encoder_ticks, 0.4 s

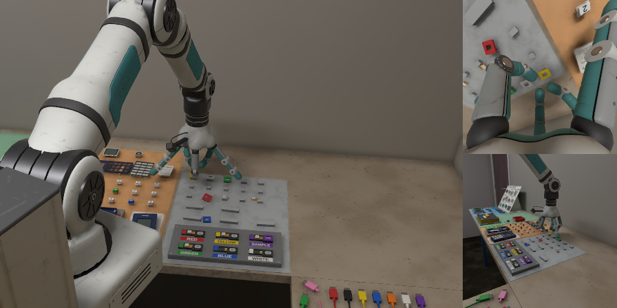R joints -11 59 78 0 43 -14, 680 119 30, 0 0 -100, 91 41 0, 25, tips 0 -21 132, 112 -36 130, 12 17 133, -12 16 133, -112 -37 130. Torso joints 736. Base. Camera -356 -451 822, 77 35 -53, 44 -90 4
1925,2718,2933,2048,2538,1894,25,0,-21,132,112,-36,130,12,17,133,-12,16,133,-112,-37,130,736,0,0,2048

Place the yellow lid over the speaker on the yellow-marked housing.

1915,2750,2904,2047,2535,1909,25,0,-21,132,114,-37,128,12,17,132,-12,17,133,-112,-36,130,736,0,0,2048
